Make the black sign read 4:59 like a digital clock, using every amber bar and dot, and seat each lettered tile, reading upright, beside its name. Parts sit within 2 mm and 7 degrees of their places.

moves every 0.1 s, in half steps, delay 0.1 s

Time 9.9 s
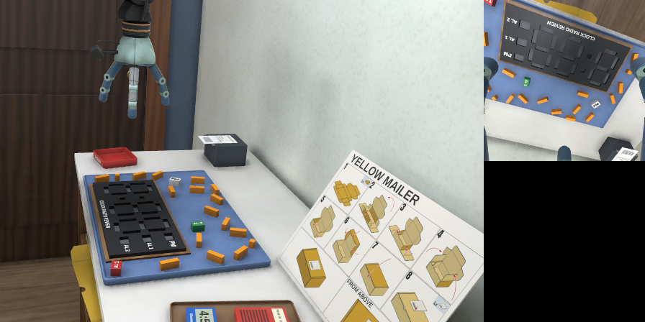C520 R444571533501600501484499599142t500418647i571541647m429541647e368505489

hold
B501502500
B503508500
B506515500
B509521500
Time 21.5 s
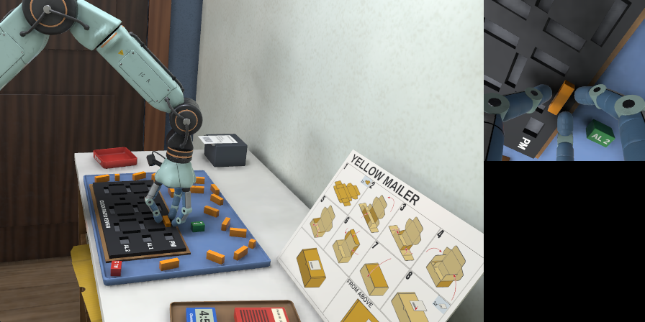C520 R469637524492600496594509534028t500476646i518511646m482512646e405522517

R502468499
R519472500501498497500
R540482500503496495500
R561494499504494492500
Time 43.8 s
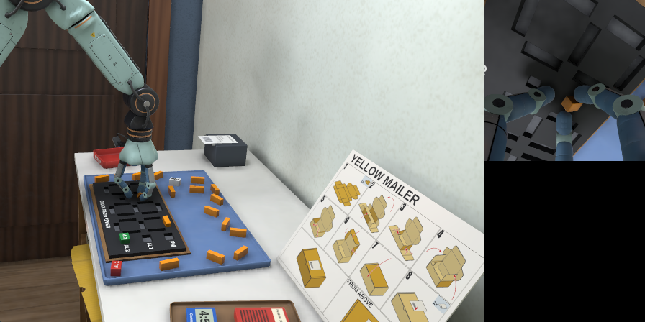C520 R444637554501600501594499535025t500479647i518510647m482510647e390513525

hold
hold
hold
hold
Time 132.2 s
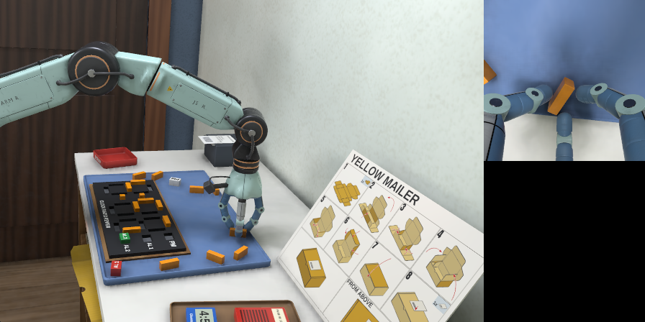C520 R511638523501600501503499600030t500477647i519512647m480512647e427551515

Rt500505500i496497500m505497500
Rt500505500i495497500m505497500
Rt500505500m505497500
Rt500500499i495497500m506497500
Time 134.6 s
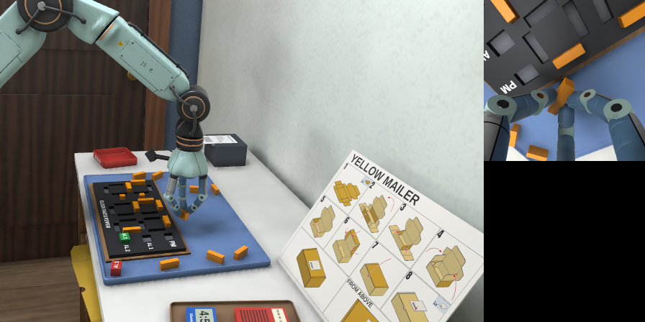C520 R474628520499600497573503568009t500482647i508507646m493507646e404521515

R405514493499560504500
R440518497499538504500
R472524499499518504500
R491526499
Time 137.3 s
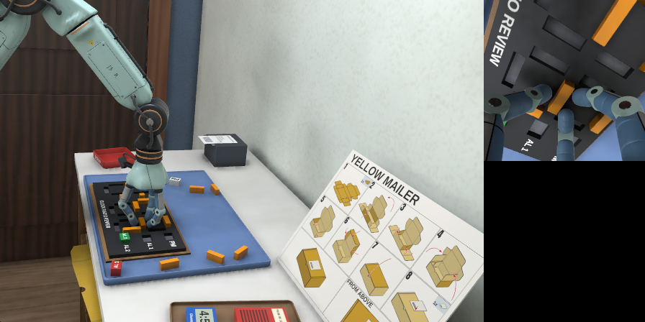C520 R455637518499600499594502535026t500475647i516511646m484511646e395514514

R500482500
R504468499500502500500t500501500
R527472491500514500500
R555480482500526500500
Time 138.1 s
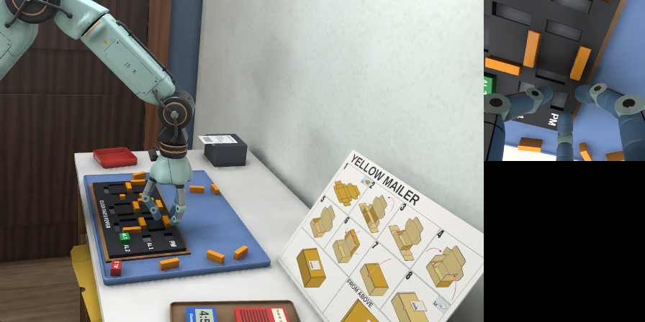C520 R472630512499600500600501508029t500477647i519511647m481512647e401519511

R605502461499550498500
R606506463499550498500
R603508462499550496500
R599510463501546496500
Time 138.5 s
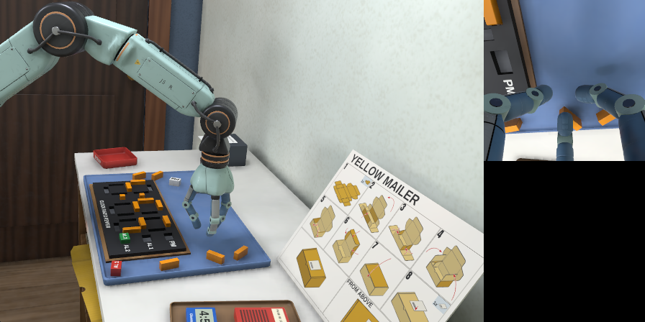C520 R498630503499600501594501465029t500477647i519511647m481512647e420538506

R577516473501536496500
R551520483499524498500
R527512491499512498500
hold
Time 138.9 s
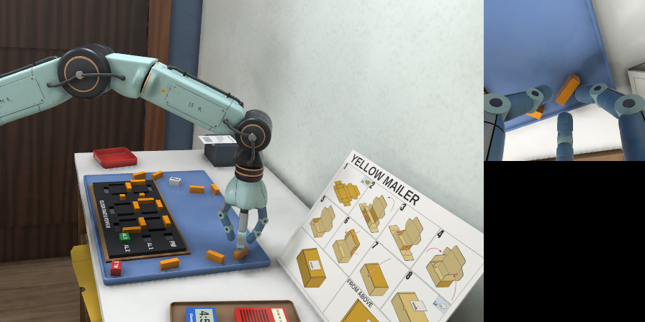C520 R513633498500600501583501445029t500477647i519511647m481512647e428552504

hold
hold
R500512500
R500520500497498499500
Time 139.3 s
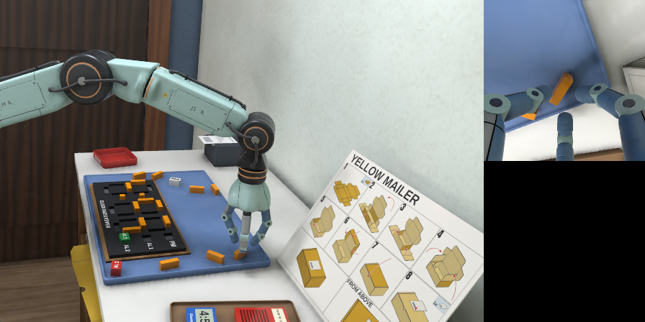C520 R514633497501600501582500443029t500477647i519511647m481512647e428553503

R500520500
R498516501
R500512500
hold
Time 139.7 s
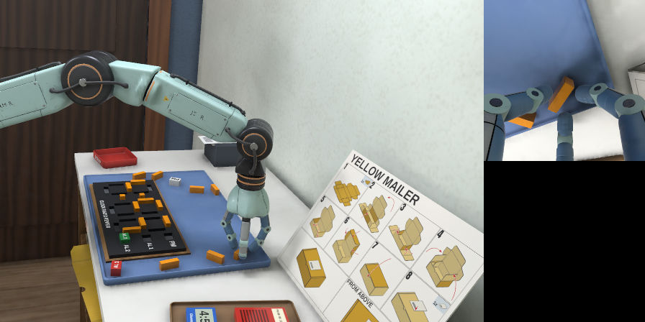C520 R513638497501600500583499444029t500477647i519511647m481512647e429554504

R500502500
Rt500505500i496498500m504497500
hold
Rt500505500i496497500m504497500
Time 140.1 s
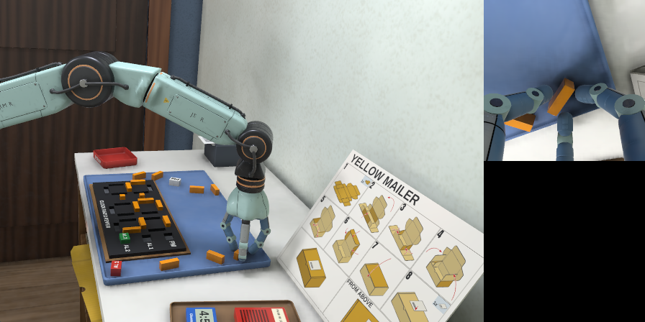C520 R513638497501600500583499444027t500478647i519511647m482512647e429554504

Rt500505500i496497500m505497500
Rt500505500i496497500m505497500
Rt500500499i499500500m505497500
Rt500500499m506496499
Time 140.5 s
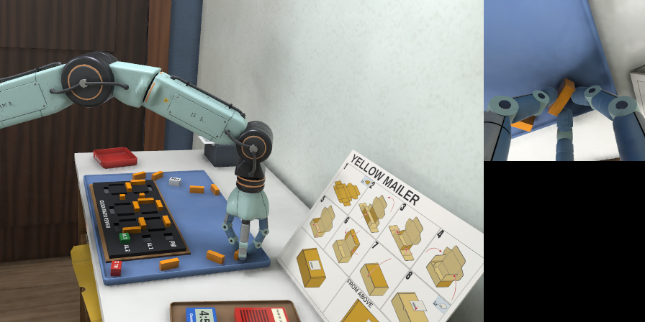C520 R513638497501600500583499444017t500483647i514508647m487509647e429554504

Rm506495499
Rt500505499i496497498m503497498
Rt500508497i493495497m503497497
Ri494496497
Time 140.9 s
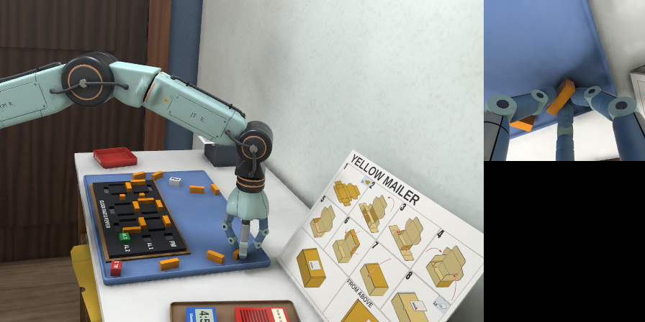C520 R513638497501600500583499444013t500482647i513508646m491507647e429554504

Ri496496498m503496497
Rt500506498i499497499m502495498
Ri500496500m502494498
hold
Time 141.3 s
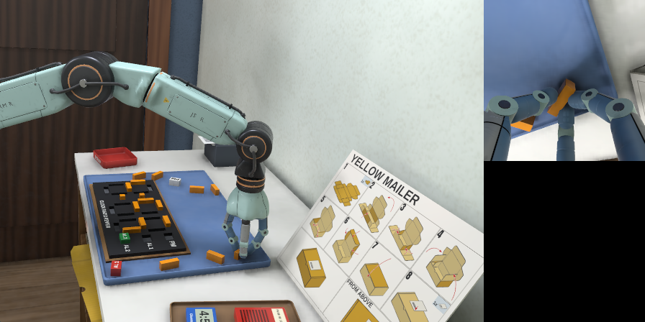C520 R513638497501600500583499444011t500483647i510508645m492507646e429554504

R500496500
R500480500
R496462501500502500500i500496499m501494499
R471458509501510502500
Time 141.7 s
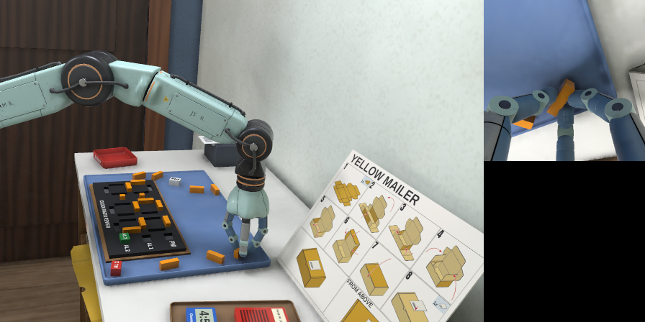C520 R513635497502600500583499444011t500483647i510507646m492507646e428552504

R443464519503520503500
R414474526503530503500
R394486531501538504500
R387494533503540503500
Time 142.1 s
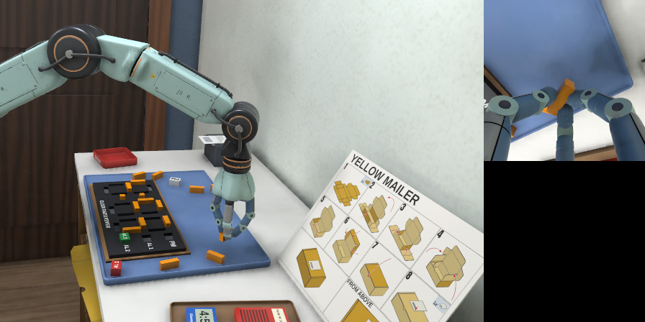C520 R502629501500600501574501433011t500483648i510507646m491506647e420538506

R387498533504540505500
R389502532504542505500
R393508533504540505500
R416512526504530505500
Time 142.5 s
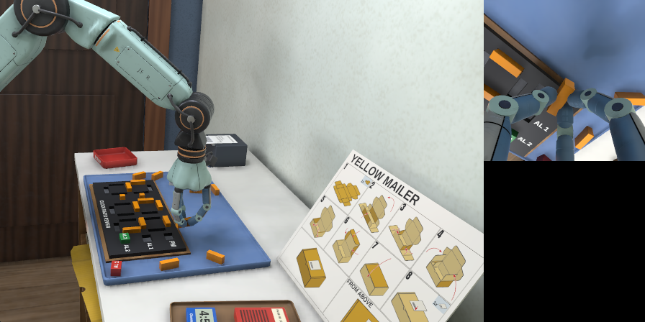C520 R474629509499600504546504411011t500482648i510507646m491506647e400518510

R446518516503520503500
R475524508
R494524502
R500514500
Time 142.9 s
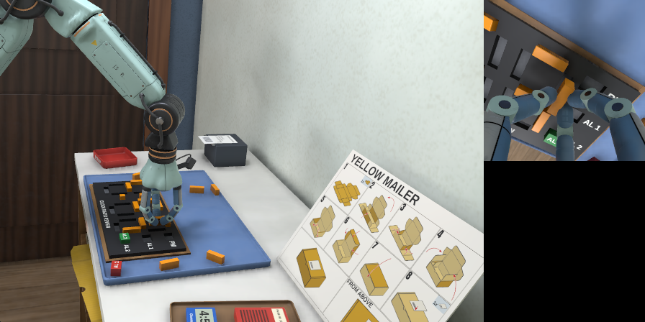C520 R464632512499600506535506406011t500482648i510507646m491506647e397516510

R500504500
hold
hold
R500502500501498497500
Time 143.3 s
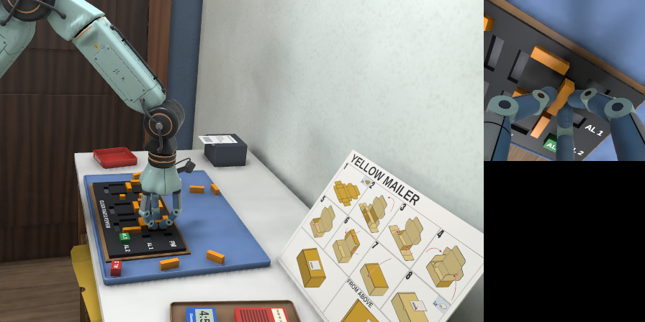C520 R464634512498600506535506407011t500482648i510507646m491506647e398516510

R500504500
R500506500501498497500
R500510500
R500512500
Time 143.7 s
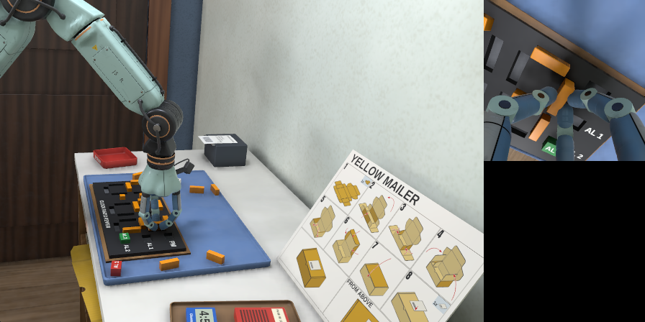C520 R464635512500600507536507407011t500482648i510507646m491506647e398516510

R500512500
hold
R500504500
hold
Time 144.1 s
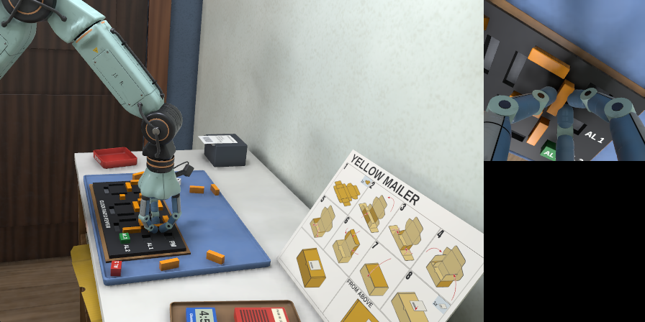C520 R464637512500600507536507407010t500482648i510506646m492506646e399517510

hold
R500502500t500504498i500498499m500498499
Rt500501500i500501500m500500501
R500500500t500498500i502501500m498501500
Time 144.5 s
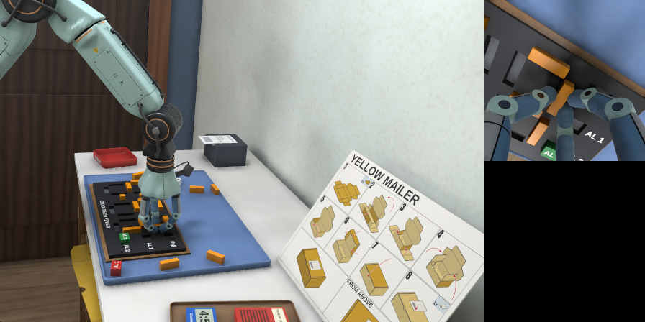C520 R464637512500600507536507407011t500482648i510507646m492506646e399517510

Rt500496499i504502500m496502500
Rt500492499i509504500m488506500
Rt500494499i508504501m487506500
Rt500499500m488506501
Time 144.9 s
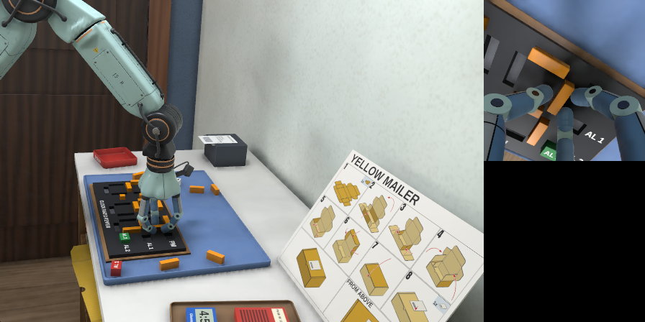C520 R464637512500600507536507407027t500474647i517510646m484510646e399517510

R500498500t500502500m491504501
R500484500m494503501
R505468496500504500500m498501500
R526470483498520501500t500501500i501500500m503498500
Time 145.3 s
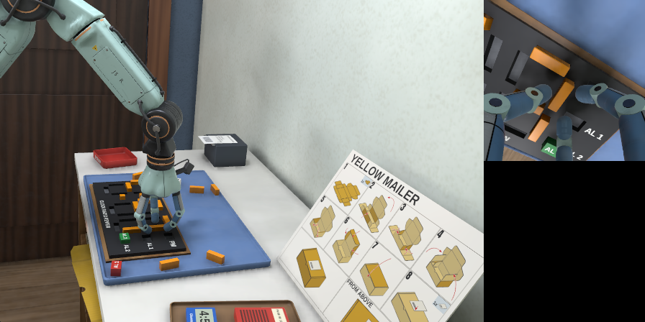C520 R464633512500600507535507407034t500476647i519511647m475514646e397516510

R554480465498538501500m504498500
R581490450496556501500m504498500
R596496441494568502500
R603502435494572500500
